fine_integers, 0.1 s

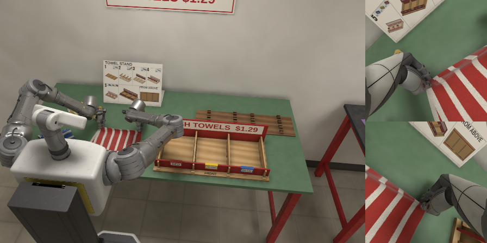R 698 -109 25, -34 -1 -94, 94 0 -34, 0, tips 17 42 133, 26 54 136, 6 55 134, -11 46 63. L 698 147 25, -34 0 -94, -94 0 34, 0, tips 17 -42 133, 26 -57 136, 8 -56 134, -11 -45 63. Base. Camera -565 -500 1363, 71 6 -70, 10 -99 1
69815,-10876,2515,-20286,-20380,3641,0,1714,4164,13341,2623,5442,13580,608,5497,13355,-1113,4598,6325,69753,14735,2477,20353,-20348,-3586,0,1716,-4156,13312,2637,-5729,13558,847,-5593,13442,-1062,-4542,6331,0,0,0

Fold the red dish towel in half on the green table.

69980,-10931,2508,-20282,-20381,3635,2786,1465,2614,13382,2618,7452,13546,711,7295,13422,-1113,4475,6984,69862,14701,2475,20359,-20345,-3584,3011,1461,-2632,13467,2628,-7547,13548,647,-7540,13568,-1062,-4332,7040,2,6,1
